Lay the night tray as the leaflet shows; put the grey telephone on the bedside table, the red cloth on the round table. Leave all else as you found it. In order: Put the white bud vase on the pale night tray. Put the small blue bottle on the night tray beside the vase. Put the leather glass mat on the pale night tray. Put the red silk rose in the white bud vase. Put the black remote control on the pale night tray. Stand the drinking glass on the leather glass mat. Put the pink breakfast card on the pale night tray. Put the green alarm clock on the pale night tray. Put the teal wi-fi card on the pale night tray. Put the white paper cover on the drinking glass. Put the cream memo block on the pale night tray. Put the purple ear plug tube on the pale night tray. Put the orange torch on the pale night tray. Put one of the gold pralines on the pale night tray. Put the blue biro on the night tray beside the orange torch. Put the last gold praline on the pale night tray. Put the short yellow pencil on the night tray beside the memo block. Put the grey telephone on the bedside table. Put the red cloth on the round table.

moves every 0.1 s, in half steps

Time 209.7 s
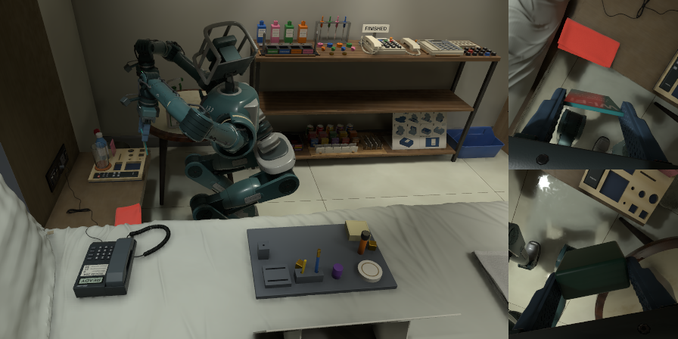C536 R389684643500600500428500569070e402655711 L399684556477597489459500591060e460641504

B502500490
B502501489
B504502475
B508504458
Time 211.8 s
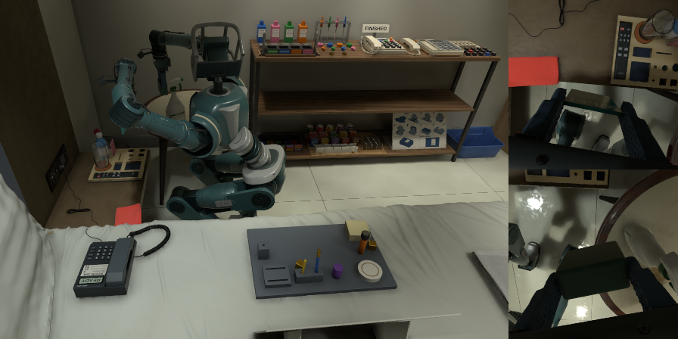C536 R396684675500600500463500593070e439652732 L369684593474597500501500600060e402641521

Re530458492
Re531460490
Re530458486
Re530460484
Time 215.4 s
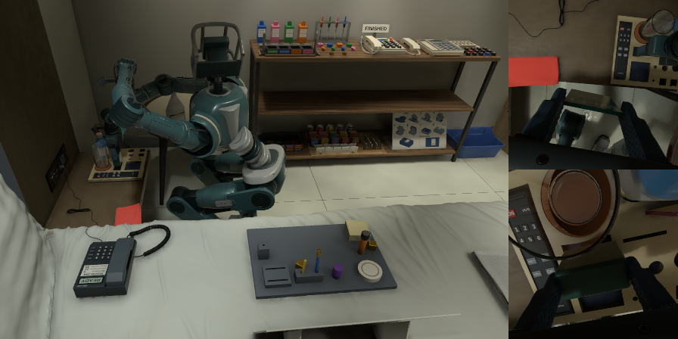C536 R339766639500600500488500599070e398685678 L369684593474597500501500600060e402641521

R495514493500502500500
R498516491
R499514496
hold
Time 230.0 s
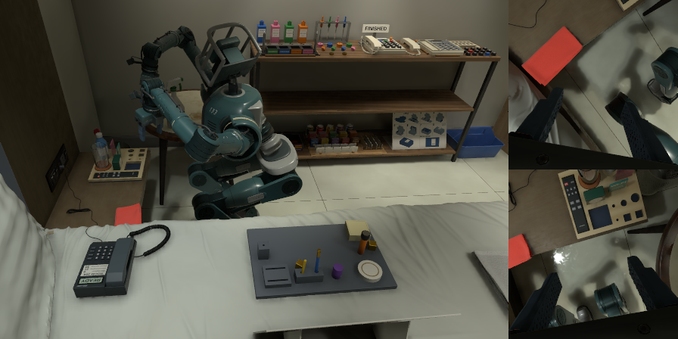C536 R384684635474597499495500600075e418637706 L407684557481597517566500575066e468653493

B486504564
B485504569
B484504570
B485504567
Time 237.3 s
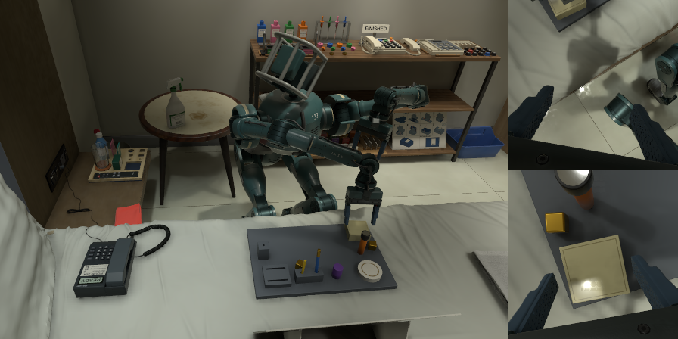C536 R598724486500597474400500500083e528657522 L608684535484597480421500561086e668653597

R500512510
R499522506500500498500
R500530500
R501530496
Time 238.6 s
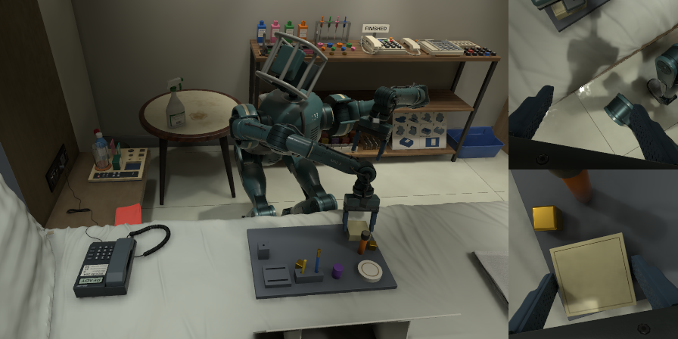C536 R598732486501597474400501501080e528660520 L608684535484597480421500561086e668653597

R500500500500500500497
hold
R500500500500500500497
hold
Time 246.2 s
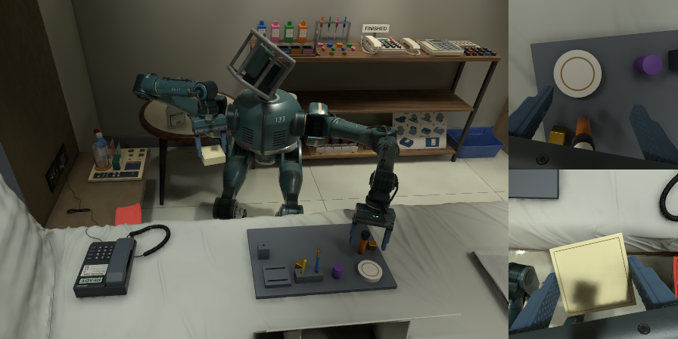C536 R469679520509597476407500464074e405643575 L596714448495597475402500519086e620668533

L522572466
L515556477
L509536486
L504516493
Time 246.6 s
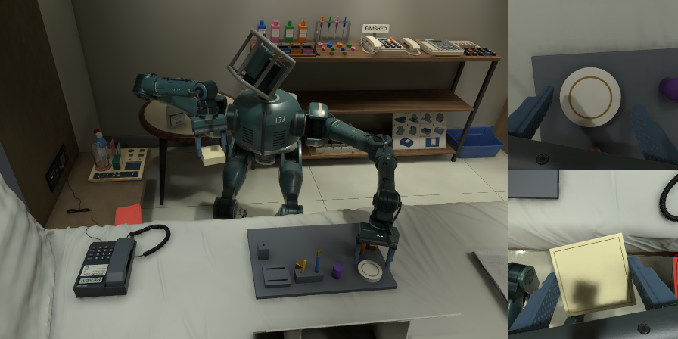C536 R469679520509597476407500464074e405643575 L600726442496597474401500516086e617674530

L501506496500498500500
hold
hold
L500504502
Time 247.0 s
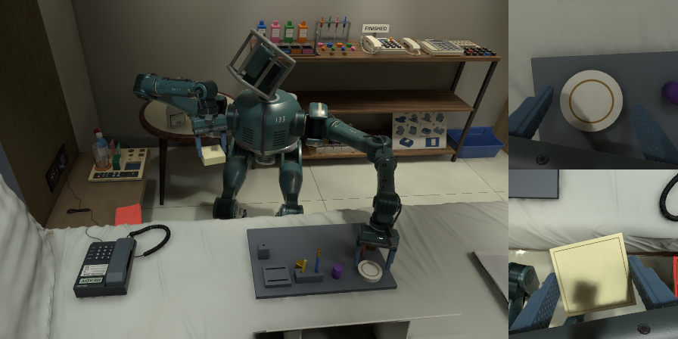C536 R469679520509597476407500464074e405643575 L600727442496597474401500515086e617674530

L500512502500498500500
L500516500
L502518500500498498500
L500518500
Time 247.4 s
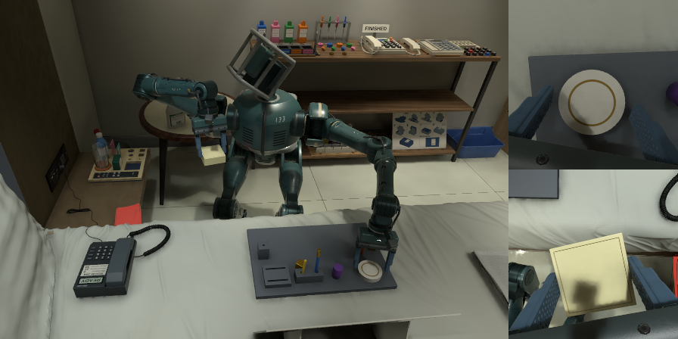C536 R469679520509597476407500464074e405643575 L600730442497597474401500514086e617675529

L500516500
L500512500
L500510500
hold
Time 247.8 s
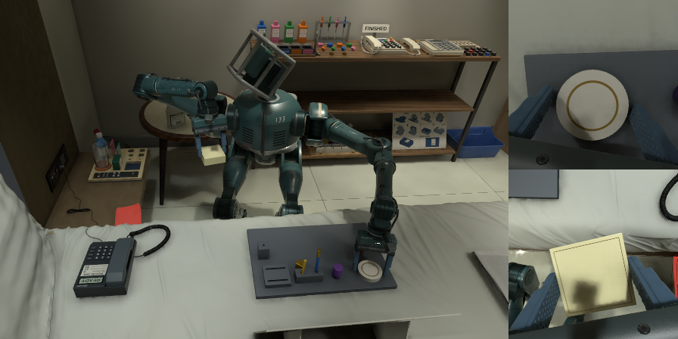C536 R469679520509597476407500464074e405643575 L600733442497597474401501514086e617677529

hold
hold
L500500500500500500497
hold
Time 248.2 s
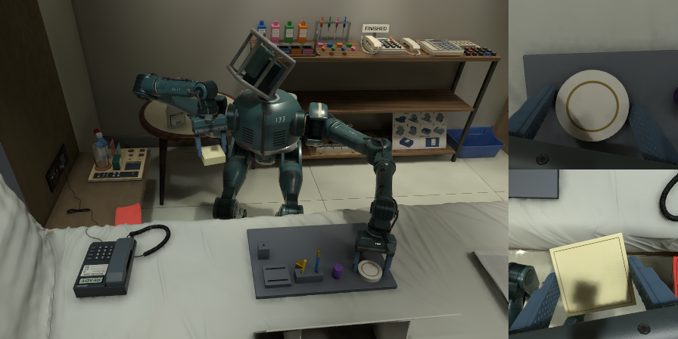C536 R469679520509597476407500464074e405643575 L600733442497597474401501514083e617677529

hold
L500500500500500500497
hold
L500500500500500500497
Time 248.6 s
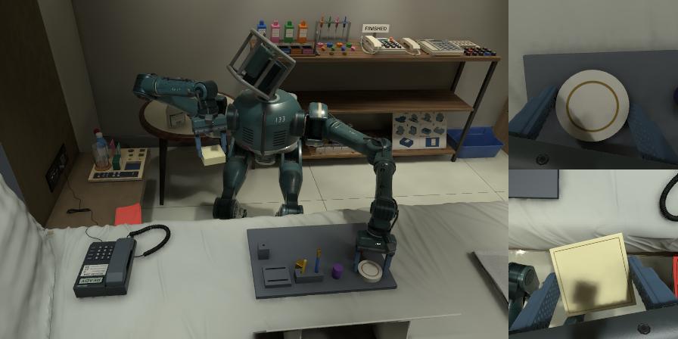C536 R469679520509597476407500464074e405643575 L600733442497597474401501514077e617677529

hold
L500500500500500500497
hold
hold
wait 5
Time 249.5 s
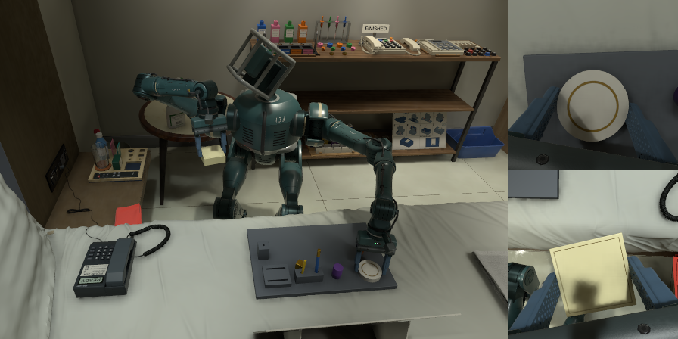C536 R469679520509597476407500464074e405643575 L600733442497597474401501514074e617677529

hold
L500500500500500502497
L500498500500500500496
L500494500500500500509
L500490500
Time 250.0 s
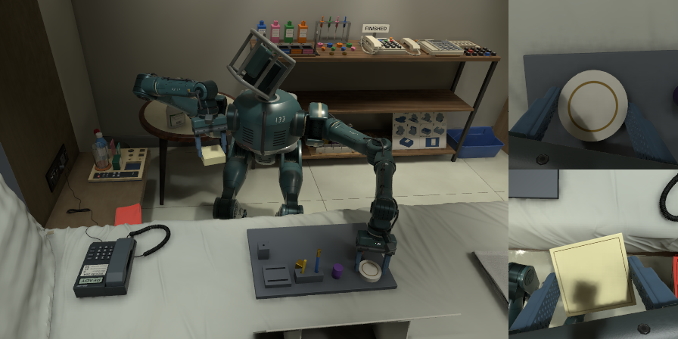C536 R469679520509597476407500464074e405643575 L600732442497597474401501514072e617677529

L502488500
L500492500
L500496500
hold
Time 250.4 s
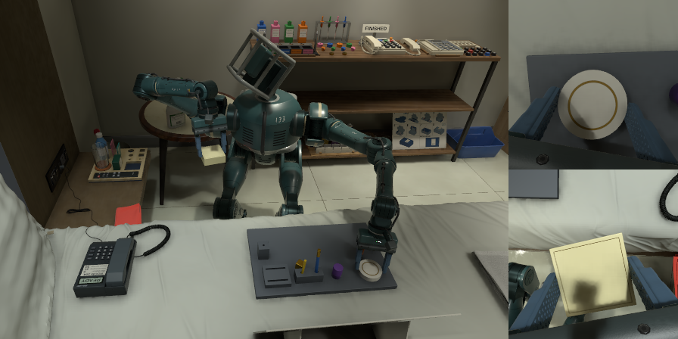C536 R469679520509597476407500464074e405643575 L600731442497597474401500514073e617676529

hold
L500498500
L500494500
L500486500
L500478500
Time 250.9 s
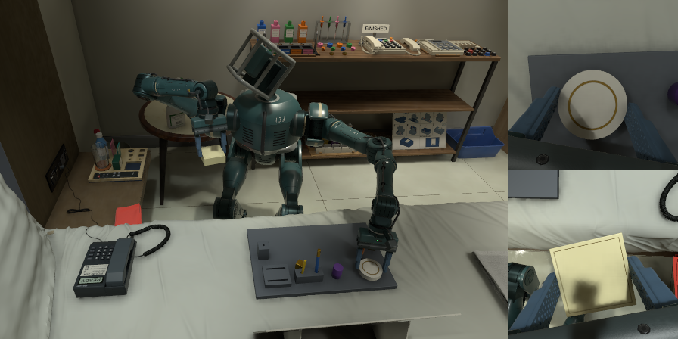C536 R469679520509597476407500464074e405643575 L600729442497597474401500514073e617676530

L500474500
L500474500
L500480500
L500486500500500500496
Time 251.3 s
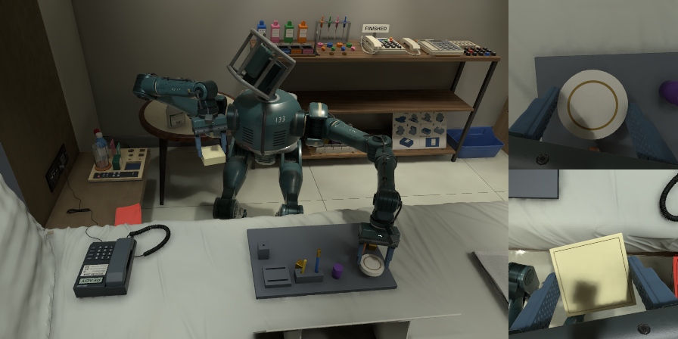C536 R469679520509597476407500464074e405643575 L600725442497597474401500514074e617674530

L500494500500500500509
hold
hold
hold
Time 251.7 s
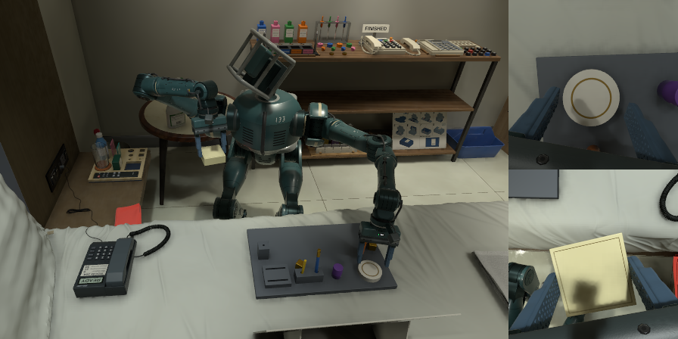C536 R469679520509597476407500464074e405643575 L600723442497597474401500514073e616673530

hold
L500500500500500500512
hold
hold
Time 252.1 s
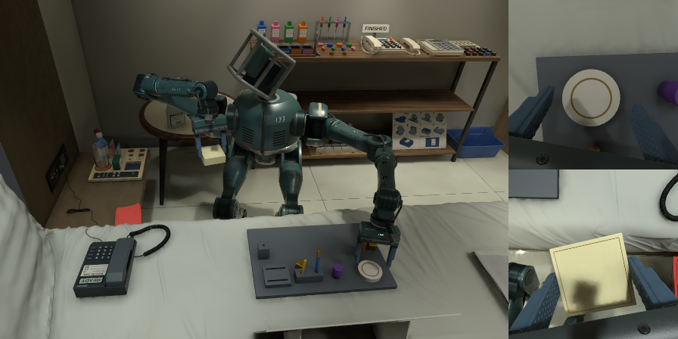C536 R469679520509597476407500464074e405643575 L600723442497597474401500514085e616673530

hold
L500502500
L500510500
L500520500
L500530500
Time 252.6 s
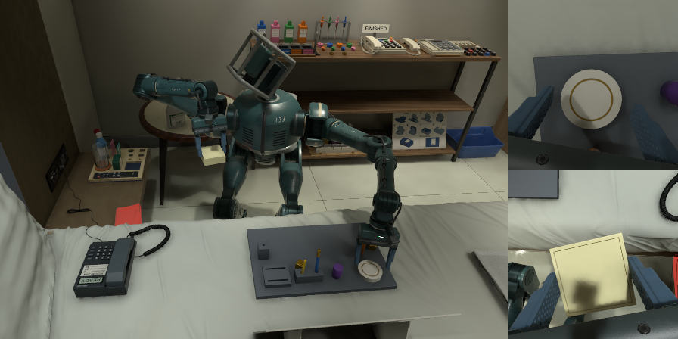C536 R469679520509597476407500464074e405643575 L600726442497597474401500514085e617674530

L500536500
L502532500
L500522500
L500514500
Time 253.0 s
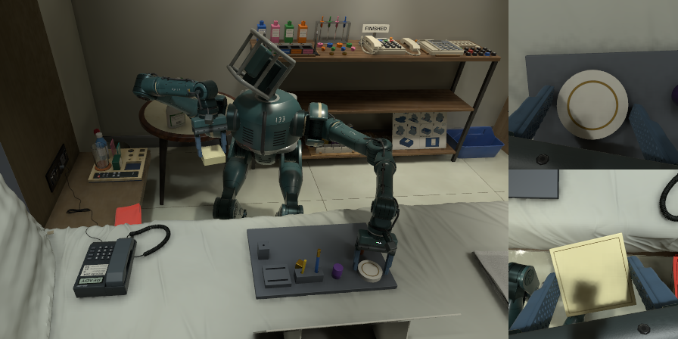C536 R469679520509597476407500464074e405643575 L600732442497597474401500514085e617677529

L500508500500502502500
hold
L500500500500500500500
hold
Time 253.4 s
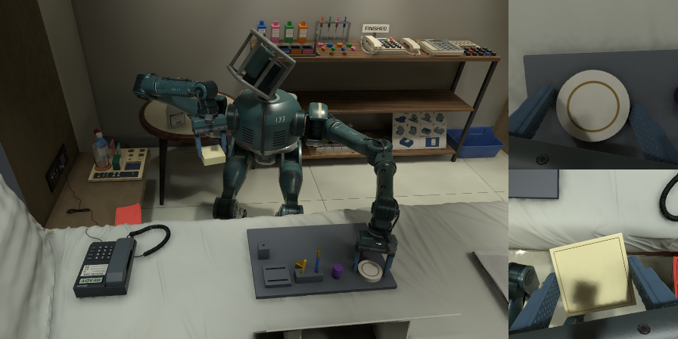C536 R469679520509597476407500464074e405643575 L600733442496597474401500514085e618678530

hold
L500500500500500500497
L500500500500500500496
hold
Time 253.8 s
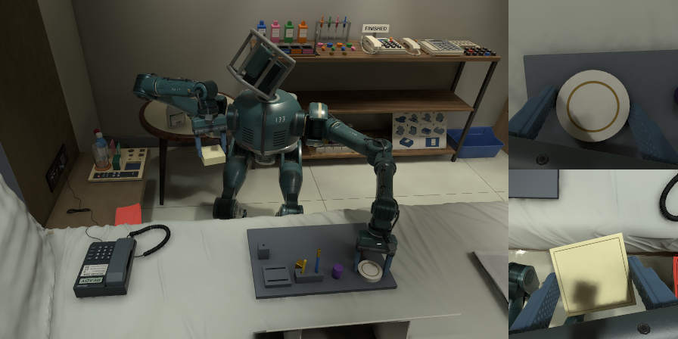C536 R469679520509597476407500464074e405643575 L600733442496597474401500514081e617678530

L500500500500500500497
hold
L500500500500500500497
hold
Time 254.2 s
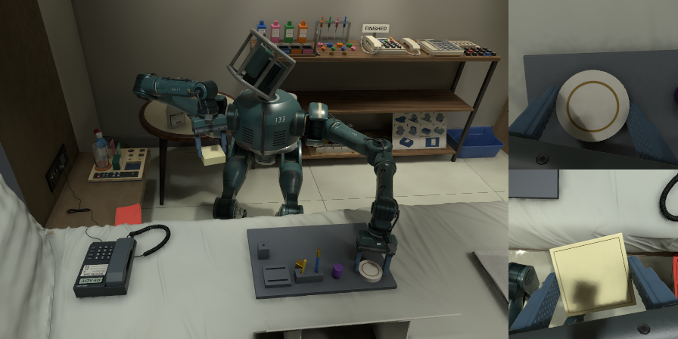C536 R469679520509597476407500464074e405643575 L600733442496597474401500514075e617678530

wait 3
L500500500500500500497
L500500500500500500509
L500500500500500500497
L500500500500500500496
L500500500500500500509
L500500500500500500497
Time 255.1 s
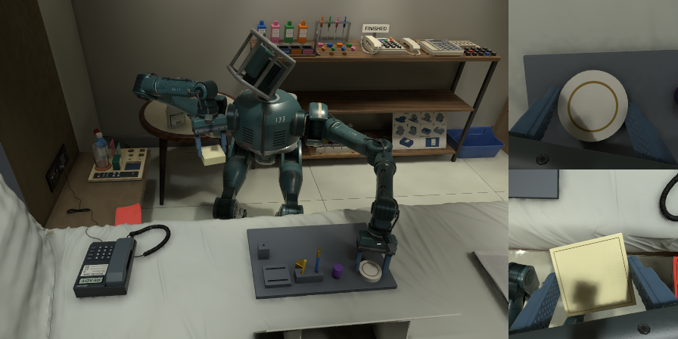C536 R469679520509597476407500464074e405643575 L600733442496597474401500514073e617678530

hold
hold
hold
hold
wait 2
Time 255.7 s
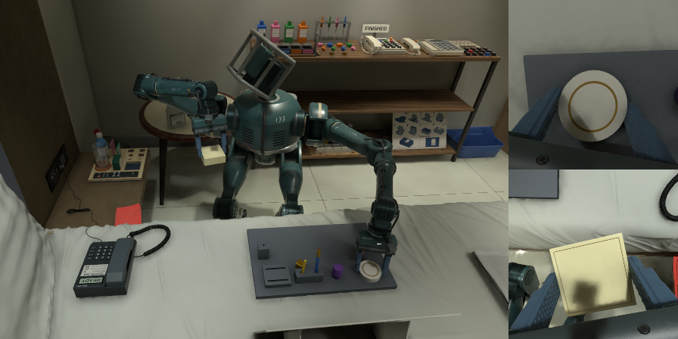C536 R469679520509597476407500464074e405643575 L600733442496597474401500514070e617678529

L500500500500500500503
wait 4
L500500500500500500497
L500500500500500500509
hold
L500496500
L500492500
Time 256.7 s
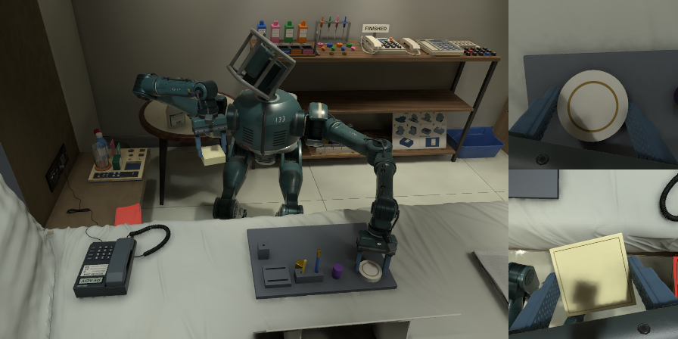C536 R469679520509597476407500464074e405643575 L600733442496597474401500514073e617678529

L500484500
L500480500
L500472500
L500468500e496480501
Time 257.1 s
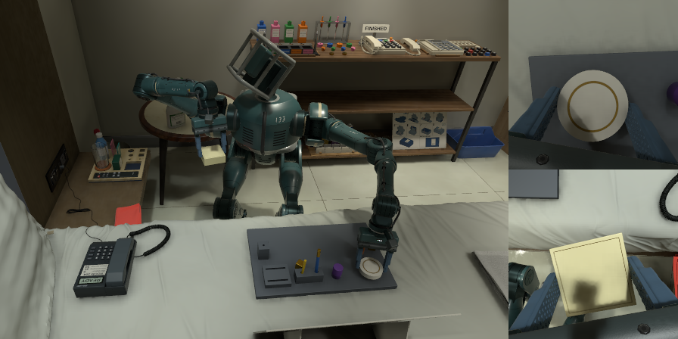C536 R469679520509597476407500464074e405643575 L600729442496597474401500514073e617676530

L500472500
L500480500
L500490500
hold
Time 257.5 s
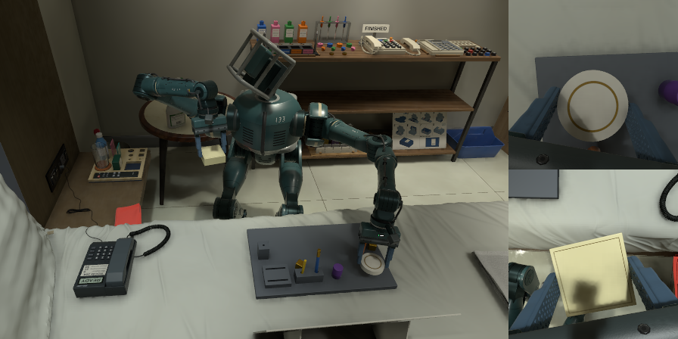C536 R469679520509597476407500464074e405643575 L600724442496597474401500514073e617673530

hold
hold
L500490500
L500474500
L500448500
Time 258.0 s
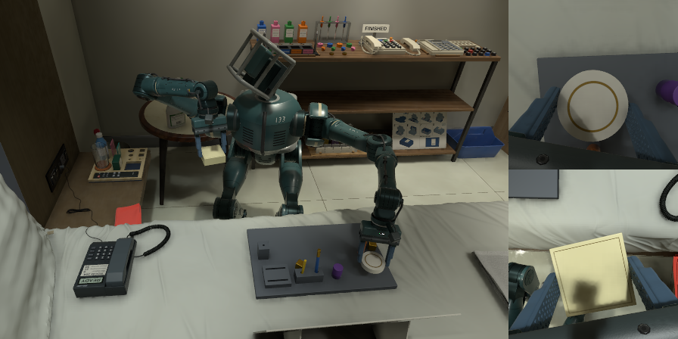C536 R469679520509597476407500464074e405643575 L600721442496597474401500514073e616672530

L498428502500502500500
L491416512
L482422527500504500500
L467436546500508500500e524464530
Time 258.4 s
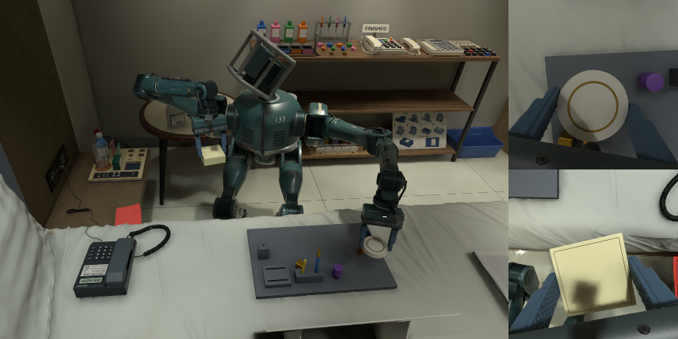C536 R469679520509597476407500464074e405643575 L598705445496597474401500516073e616666531

L455454564500508500500
L444468580500508500500
L438476587500510500500
L437478591502510500500
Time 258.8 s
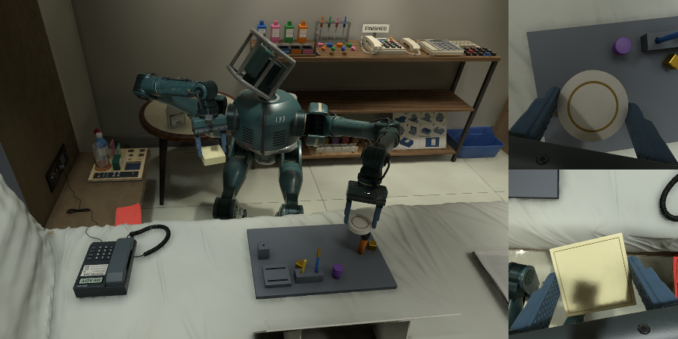C536 R469679520509597476407500464074e405643575 L588698458494596474402500522073e624662539

L437478591502510500500e522484529
L435478590502510500500
L435478590502510500500
L438478589502510500500
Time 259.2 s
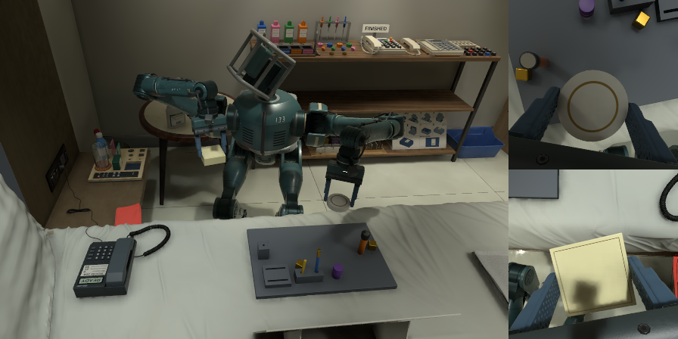C536 R469679520509597476407500464074e405643575 L574693477493596475404500529073e628659545

L438478589502508500500
L435478590502508500500e496476509
L436478588502510500500e490470508
L441480581500510500500
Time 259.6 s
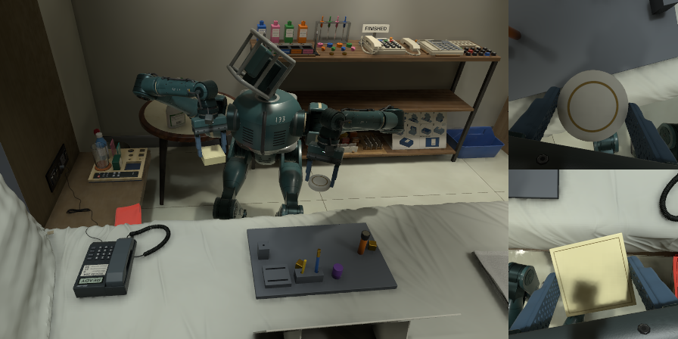C536 R469679520509597476407500464074e405643575 L559687498491596475407500536073e627654547

L447484572502508500500
L459486555502506500500
L474490535
L488496518
